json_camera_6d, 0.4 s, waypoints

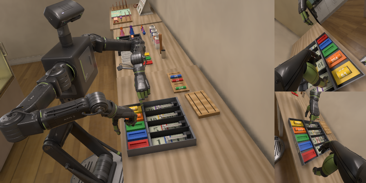R -51 154 1021, 13 84 53, 73 -44 53, 59, tips 15 10 124, 24 84 125, 7 84 126, -10 40 66, -21 39 59. L 20 45 1300, 12 83 54, -10 -53 84, 45, tips 15 -6 121, 15 -89 125, 6 -44 74, -10 -40 66, -21 -39 60. Base. Camera 847, -12 -84 -53
{"right": {"position": [-0.051, 0.154, 1.021], "rotation": [-0.676, -0.314, 0.667, 0.726, -0.443, 0.527], "gripper": 0.059, "thumb": [0.015, 0.010, 0.124], "index": [0.024, 0.084, 0.125], "middle": [0.007, 0.084, 0.126], "ring": [-0.010, 0.040, 0.066], "little": [-0.021, 0.039, 0.059]}, "left": {"position": [0.020, 0.045, 1.300], "rotation": [-0.987, 0.159, -0.020, -0.102, -0.527, 0.844], "gripper": 0.045, "thumb": [0.015, -0.006, 0.121], "index": [0.015, -0.089, 0.125], "middle": [0.006, -0.044, 0.074], "ring": [-0.010, -0.040, 0.066], "little": [-0.021, -0.039, 0.060]}, "base": [0.000, 0.000, 0.000]}

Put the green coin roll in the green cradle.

{"right": {"position": [-0.051, 0.154, 1.021], "rotation": [-0.677, -0.318, 0.664, 0.725, -0.446, 0.525], "gripper": 0.058, "thumb": [0.015, 0.009, 0.124], "index": [0.024, 0.084, 0.125], "middle": [0.007, 0.083, 0.126], "ring": [-0.010, 0.041, 0.066], "little": [-0.021, 0.039, 0.059]}, "left": {"position": [0.097, 0.007, 1.360], "rotation": [-0.987, 0.156, -0.032, -0.110, -0.519, 0.848], "gripper": 0.019, "thumb": [0.017, -0.025, 0.106], "index": [0.017, -0.071, 0.108], "middle": [0.006, -0.044, 0.074], "ring": [-0.010, -0.040, 0.065], "little": [-0.021, -0.039, 0.060]}, "base": [0.000, 0.000, 0.000]}
